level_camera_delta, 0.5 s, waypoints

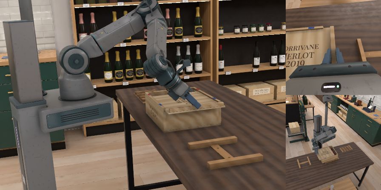R 184 373 1275, 67 73 17, 25 -1 -97, 16. Base. Camera 1306, -1 25 97, 100 5 0

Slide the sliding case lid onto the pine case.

R488500547502499500485
